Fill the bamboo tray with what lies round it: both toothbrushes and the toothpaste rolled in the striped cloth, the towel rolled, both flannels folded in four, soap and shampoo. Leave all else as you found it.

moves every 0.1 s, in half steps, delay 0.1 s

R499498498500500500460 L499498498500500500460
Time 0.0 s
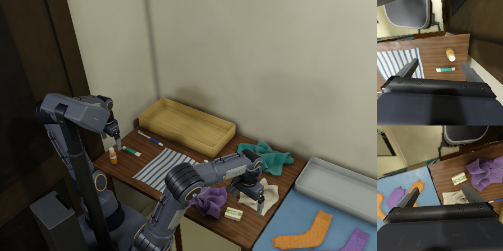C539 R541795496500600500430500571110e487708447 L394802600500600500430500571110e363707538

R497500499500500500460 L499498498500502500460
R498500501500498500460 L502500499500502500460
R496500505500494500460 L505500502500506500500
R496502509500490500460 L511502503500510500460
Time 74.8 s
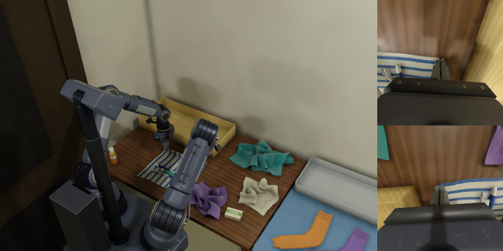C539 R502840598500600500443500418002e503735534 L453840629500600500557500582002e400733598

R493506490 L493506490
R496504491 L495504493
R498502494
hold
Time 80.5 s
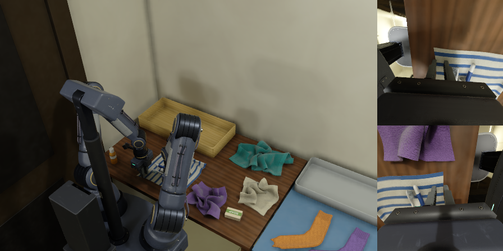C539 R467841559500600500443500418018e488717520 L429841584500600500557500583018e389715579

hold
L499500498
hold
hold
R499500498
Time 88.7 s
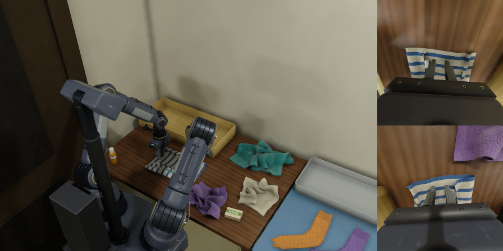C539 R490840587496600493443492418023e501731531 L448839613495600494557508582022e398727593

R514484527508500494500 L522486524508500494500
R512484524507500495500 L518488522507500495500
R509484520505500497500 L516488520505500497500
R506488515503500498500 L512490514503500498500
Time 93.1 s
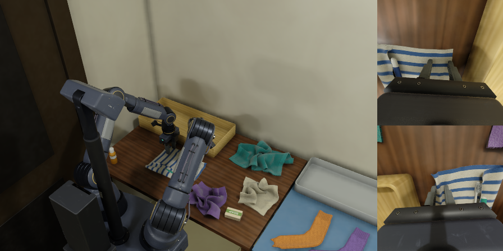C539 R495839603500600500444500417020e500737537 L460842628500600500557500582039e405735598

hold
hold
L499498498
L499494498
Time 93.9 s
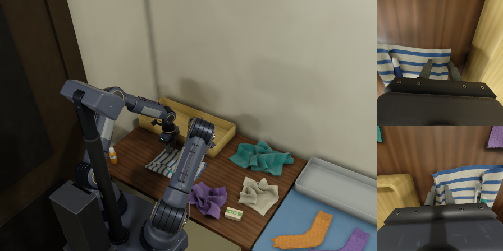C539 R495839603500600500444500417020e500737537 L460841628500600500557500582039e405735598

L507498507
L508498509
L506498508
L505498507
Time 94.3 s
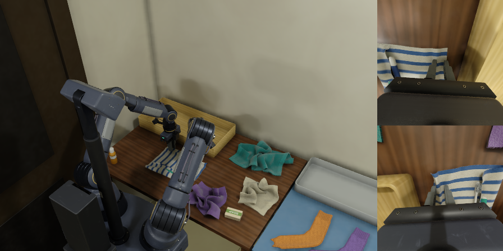C539 R495839603500600500444500417020e500737537 L461841630500600500557500582017e406736598

L502498503
hold
hold
R501504502 L499500498
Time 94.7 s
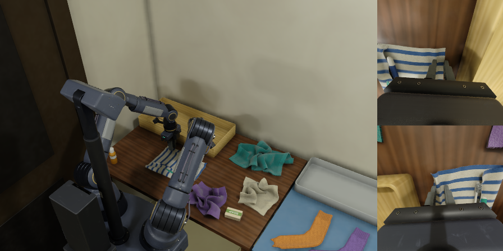C539 R495839603500600500444500417020e500737537 L462841631500600500557500582017e406737599

R502510503501502502500 L501504497
R505514504 L501506497
R505514504 L501504497
hold
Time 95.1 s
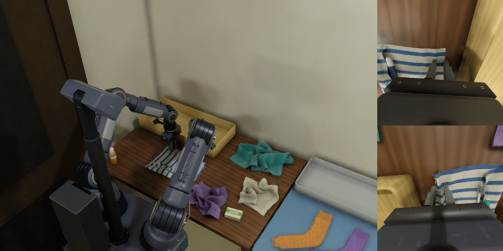C539 R496841604499600500443500418020e500738538 L462842631500600500557500582017e406737599

R500502500 L499500498
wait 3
R501502497 L499502498
R501504497 L501504497
R501506497 L501506497
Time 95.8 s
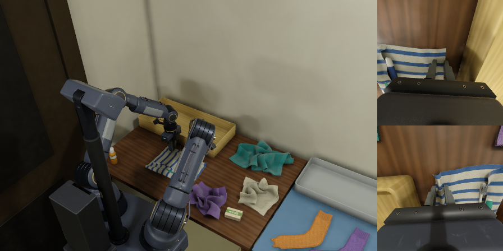C539 R496842604499600500443500418020e501739539 L462842631500600500557500582017e407737599

R499506498
hold
L499504498497500499500
R499504498
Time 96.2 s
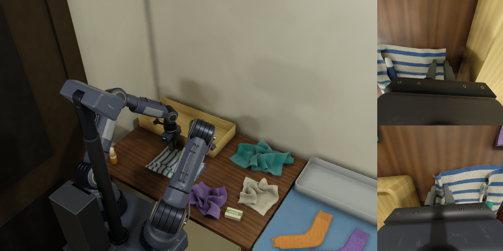C539 R496843604500600501443500418020e501739539 L462842631500600501557500582017e407737599

R499504498500500500492 L499504498500500500494
hold
L499504498500500500494
hold
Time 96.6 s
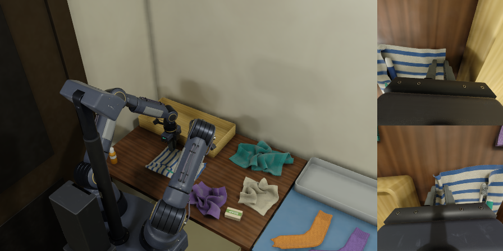C539 R496843604500600500443500418020e501739539 L462842631500600500557500582017e407738600

R499502498
L498502497
R501504497500500500496 L498502497500500500496
hold
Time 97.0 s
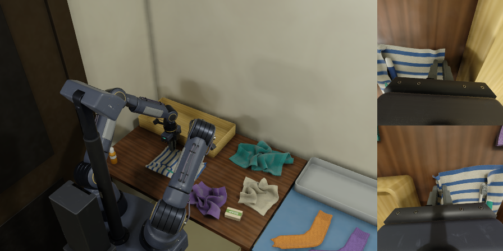C539 R496843604500600500443500418012e500739539 L462842631500600500557500582012e406738600

R501504497500500500497 L499504496500500500497
hold
hold
hold
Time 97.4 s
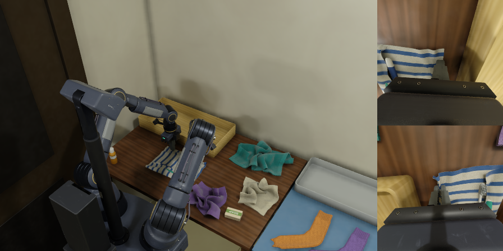C539 R496843604500600501443500418006e501739539 L462842631501600500557499582000e406737599

R498504497500500500497
hold
hold
R501504497
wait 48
L499500496498500501500
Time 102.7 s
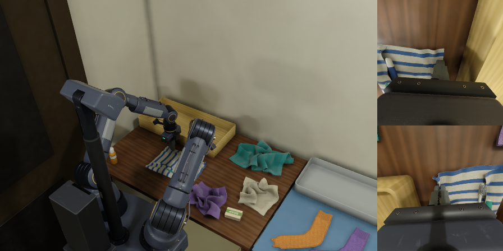C539 R496843604500600501443500418005e501739539 L462842631501600500557499582000e406737599

L499496496
L498492497
L498488497501500502525
L497492492
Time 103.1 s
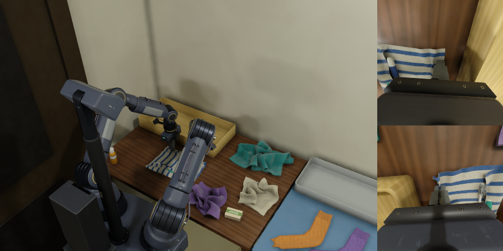C539 R496843604500600501443500418005e501739539 L461842631500600499557500582000e406737599

L496496491500500500500
L494500492
L495500493
L497502495
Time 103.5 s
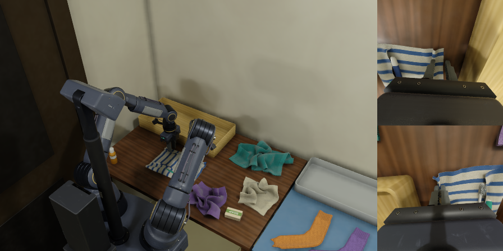C539 R496843604500600501443500418005e501739539 L461841629500600499557501582025e406736599

L498504497
L499506498
L499506498
hold
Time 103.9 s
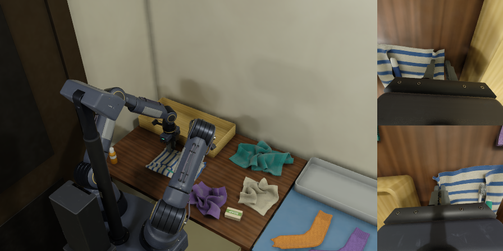C539 R496843604500600501443500418005e501739539 L460842629500600499557501582025e406736599

hold
hold
L502502499
L501504497
L499504498
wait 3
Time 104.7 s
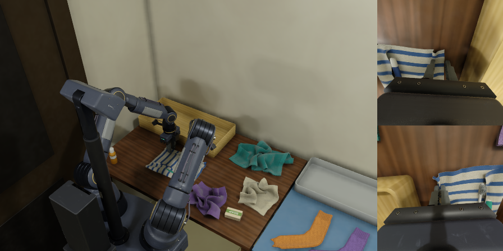C539 R496843604500600501443500418005e501739539 L460842629500600499557501582025e406737599

hold
L499506498500500500494
hold
L499504498
hold
L500504500502500499492
hold
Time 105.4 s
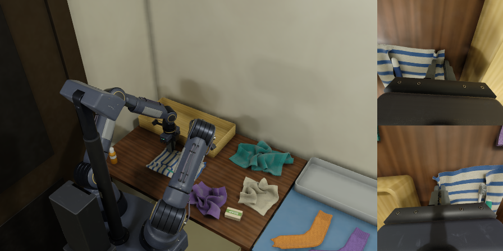C539 R496843604500600501443500418005e501739539 L460842629499600499557501582019e406737599

hold
hold
L501504497500500500496
hold
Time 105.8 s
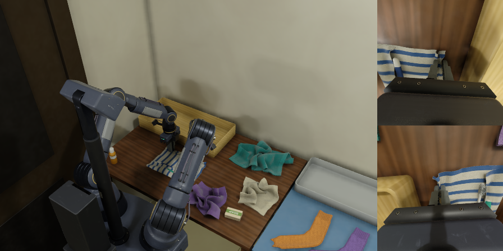C539 R496843604500600501443500418005e501739539 L460842629500600499557501582012e406737599

L499504498500500500497
hold
L499504498
hold
L499504498501502502497
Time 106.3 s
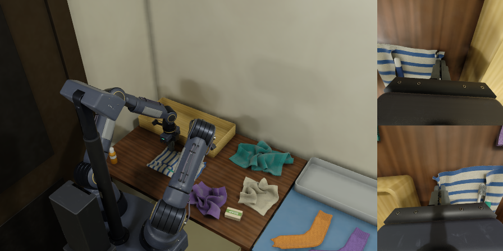C539 R496843604500600501443500418005e501739539 L460842629500600499557501582002e406737599

hold
hold
hold
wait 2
R499498496 L498500497
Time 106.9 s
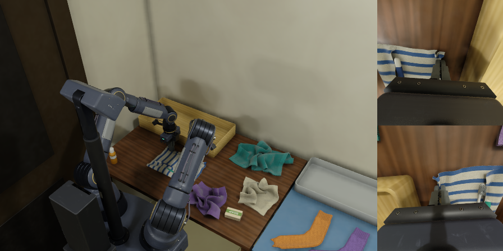C539 R496843604500600501443500418005e501739539 L461842629499600499557501582002e406737599

R498492494 L497494495
R494482492 L494482492
R492474488 L493470490
R493466486500500500497 L494462487
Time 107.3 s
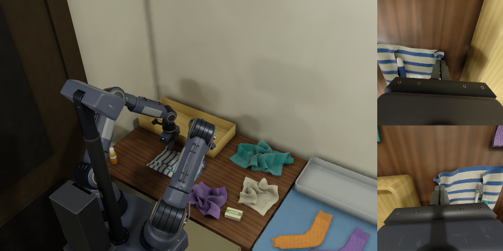C539 R496840603500600501443500418002e500738538 L460840629499600499557501582002e405736598

R491464484 L493460486
R490464485 L491462484
R489466484 L490464485
R489468484 L490468485
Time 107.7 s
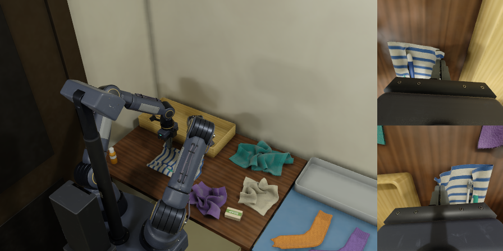C539 R494833600500600501443500418002e500733534 L458833626499600499557501582002e402731595

R489470481 L487470482
R488472479 L485470479
R488470479 L486470476
R485470479 L486470476
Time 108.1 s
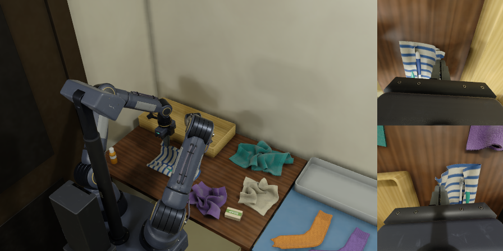C539 R491827597500600500443500418002e499728530 L456826622499600499557501582002e398726592

R484472477 L483474475
R484476477 L484478477
R486480476 L486480476
R487484477 L487482477
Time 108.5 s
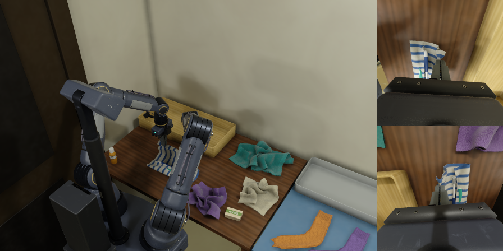C539 R488822593500600501443500418002e498724525 L452821618499600500557501582002e394722588

R485486479 L484486477
R485488479 L484488477
R484488477 L484488477
R484488477 L484486477
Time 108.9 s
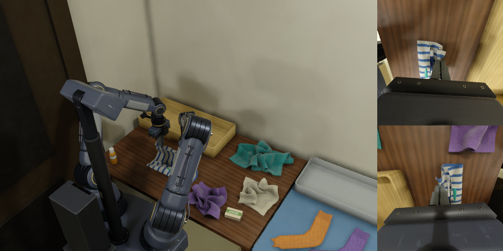C539 R485819588500600500443500418002e497721522 L449819613499600499557501582002e391719584

R485488479 L484488477
R489492481 L488490479
R491492484 L490492482
R492494488 L492494488
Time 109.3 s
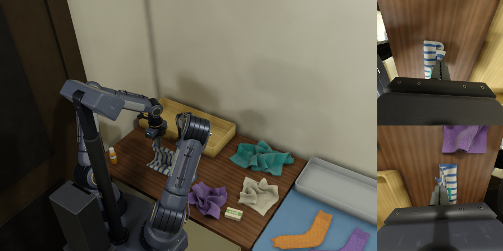C539 R483817584500600500443500418002e496718518 L447816609499600499557501582002e387716581

R494496492 L493496490
R497498495
hold
hold
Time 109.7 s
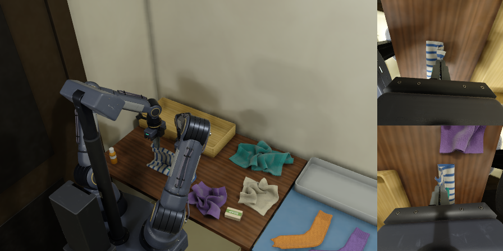C539 R482817583500600500443500418002e495718517 L446816608499600499557501582002e386715580

hold
hold
hold
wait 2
R499496496 L499496498
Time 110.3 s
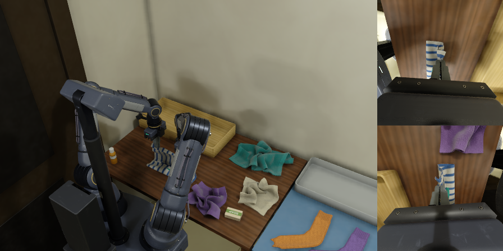C539 R482817583500600500443500418002e495718517 L446816608499600499557501582002e386715580

L498494497
R497492495 L498492494
R495490493 L497490492
R494488492 L494486492
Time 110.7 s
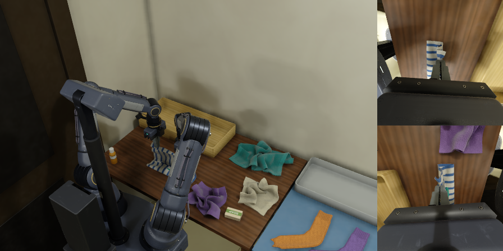C539 R481816583500600500443500418002e495717516 L445815607499600499557501582002e386715579

R495488489 L494484492
R495488489 L496484491
R496486491 L496484491
R495488493 L494486492
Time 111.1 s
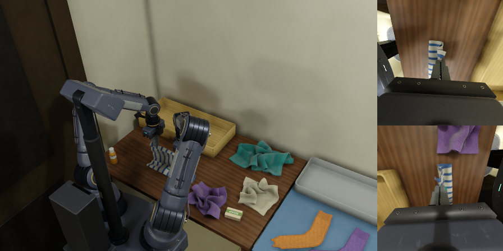C539 R480814581500600500443500418002e495716514 L444812606499600499557501582002e384714577

R495490493 L495488493
R498492494 L497490495
R498494494 L498492494
R498496497
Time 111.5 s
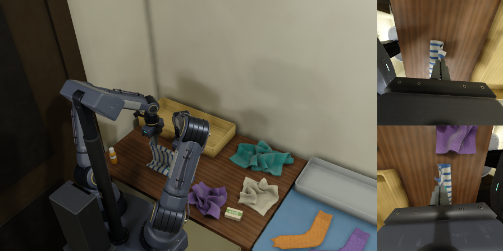C539 R480812580500600500443500418002e495715513 L444810605499600499557501582002e383713576

hold
hold
hold
R501498497
R499498496 L498500497
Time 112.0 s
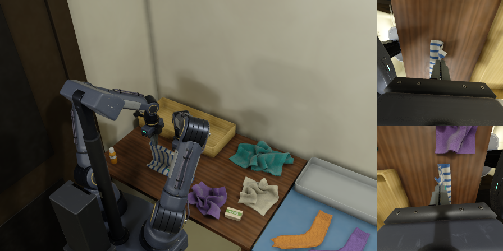C539 R480812580500600500443500418002e495715513 L444810605499600499557501582002e382713575

R496500491 L495500493502498499500
R491502487 L490502485
R486504480502500499500 L485504479503500498500
R483506475503500498500 L482506474503500498500
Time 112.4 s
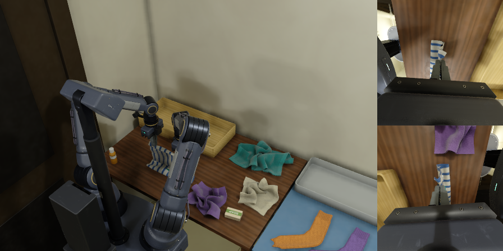C539 R479812579500600500443500418002e494714512 L443810604499600500557500582002e381712575

R481506469 L478506469503500498500
R481508469502500499500 L478508469503500498500
R481508469502500499500 L480510468503500498500
R482510474503500498500 L482512471
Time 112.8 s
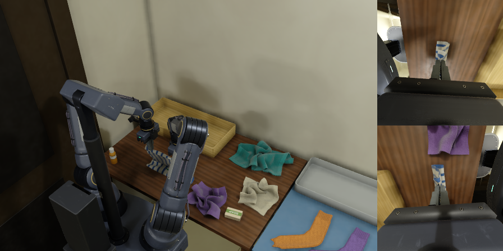C539 R475813573501600502443502418002e493712509 L439812598501600502557497582002e377711570

R483512475 L482514474503500498500
R484514477503500498500 L483516475
R486516476 L485518474503500498500
R485520474503500498500 L485520474503500498500
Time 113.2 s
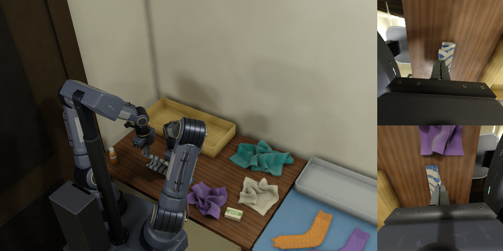C539 R472816569502600504443505418002e492711507 L435815593503600504557495582002e375709567

R486522476503500498500 L483522475503500498500
R485524479503500498500 L484524477503500498500
R486524480503500498500 L486526480503500498500
R487526482503500498500 L489528481503500498500
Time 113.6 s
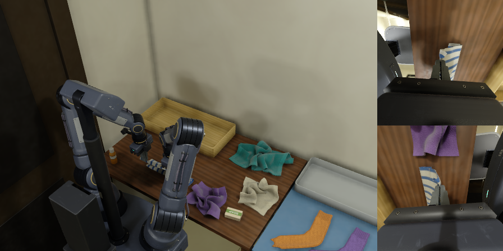C539 R469821564504600506443507418002e490710506 L432820588504600506556492582002e374709566

R489528484503500498500 L489532481503500498500
R491530484503500498500 L489532484505500497500
R490532485505500497500 L490534485505500497500
R491532487505500497500 L490536485503500498500
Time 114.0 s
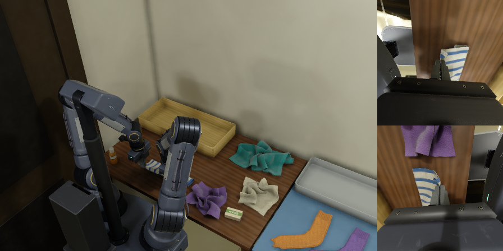C539 R466827561505599508443510418002e487711509 L430826584506599509556489582002e376709567

R493532490505500497500 L494534487503500498500
R498530494 L497530492505500497500
R501530497503500498500 L501530497505500497500
R503528501505500497500 L501528502503500498500
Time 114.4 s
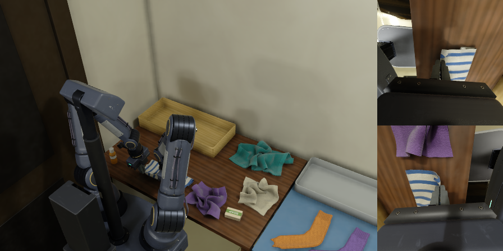C539 R465834559508599511444514419002e483712513 L428834582508599512556486582002e381710570

R501526502 L502528503503500498500
R502520503503498498500 L502522503
R504514502 L504516502503500498500
R503510501503500501500 L501508502
